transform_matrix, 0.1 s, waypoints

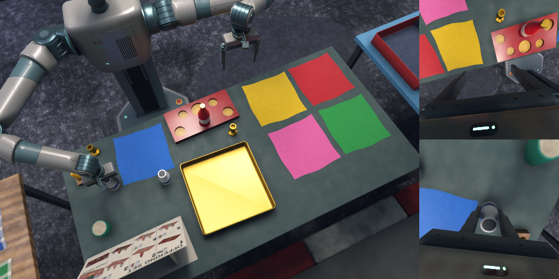R 592 -204 38, -1 0 -100, 12 -99 0, 49. L 312 484 266, 0 0 -100, 0 -100 0, 128. Base. Camera 1056 170 1274, -39 8 -92, 30 95 -4
right matrix: 0.993 0.118 -0.006 0.592 0.118 -0.993 -0.003 -0.204 -0.006 0.002 -1.000 0.038; gripper: 0.049
left matrix: 1.000 0.000 -0.002 0.312 0.000 -1.000 -0.001 0.484 -0.002 0.001 -1.000 0.266; gripper: 0.128
base: 0.000 0.000 0.000

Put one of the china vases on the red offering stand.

right matrix: 0.993 0.116 0.002 0.592 0.116 -0.993 0.003 -0.204 0.003 -0.003 -1.000 0.063; gripper: 0.045
left matrix: 1.000 0.000 -0.001 0.312 0.000 -1.000 -0.001 0.484 -0.001 0.001 -1.000 0.266
